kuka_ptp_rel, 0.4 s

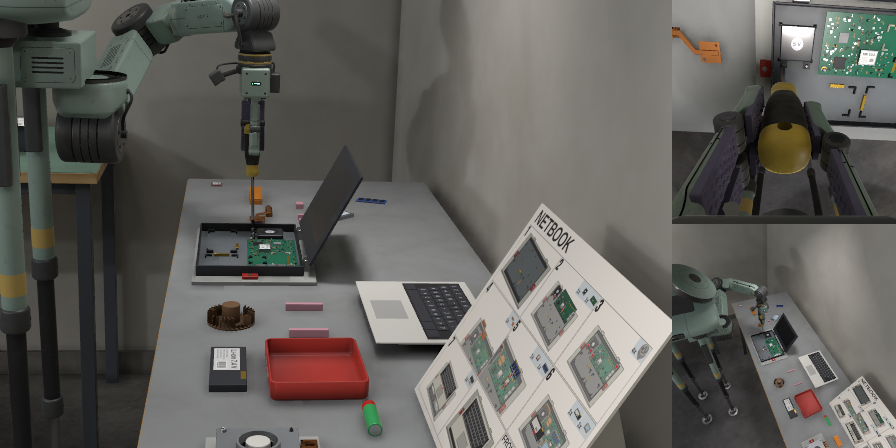R joints -84 112 59 129 -127 -98 -56, 522 55 192, 0 0 -100, 5 -100 0, 31. Torso joints 599. Base. Camera 486 -1881 592, 10 96 -28, 99 -9 4

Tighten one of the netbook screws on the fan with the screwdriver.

PTP_REL {A1 0.71, A2 -0.29, A3 0.06, A4 -0.07, A5 0.37, A6 -0.35, A7 -39.51}
GRIP(21.3)
